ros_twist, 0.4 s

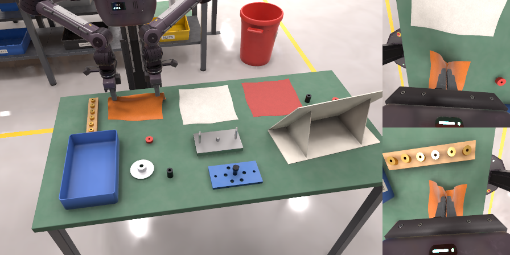R 479 -91 945, 0 0 -100, -100 0 0, 2. L 480 102 944, 0 0 -100, 100 0 0, 2. Base. Camera 1620 112 1872, -69 9 -72, 14 99 -1

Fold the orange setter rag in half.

right_twist: {linear: {x: -0.041, y: 0.000, z: 0.097}, angular: {x: 0.00, y: 0.01, z: 0.00}}
right_gripper: {position: 0.003}
left_twist: {linear: {x: -0.043, y: 0.000, z: 0.096}, angular: {x: -0.01, y: -0.01, z: 0.00}}
left_gripper: {position: 0.001}
cmd_vel: {linear: {x: 0.000, y: 0.000}, angular: {z: 0.000}}
